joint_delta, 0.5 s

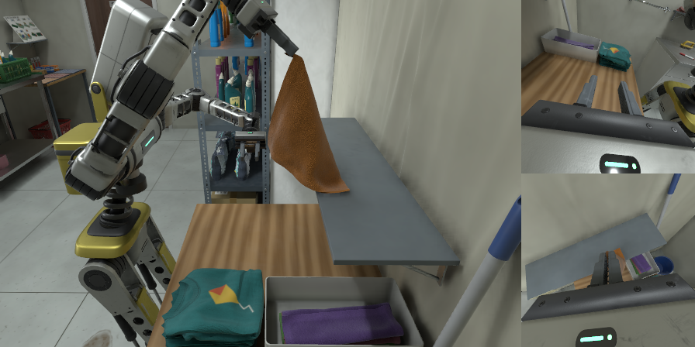R joints 139 19 -82 63 -99 104 50, 507 -152 1466, 73 -15 -67, -20 -98 1, 4. L joints 85 76 -96 108 -18 55 -92, 391 167 1073, 0 -96 -28, -100 0 0, 39. Torso joints 443. Base. Camera 462 -931 1559, -3 89 -45, 100 3 -1

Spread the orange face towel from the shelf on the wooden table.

R542506449554644502538496 B500500500
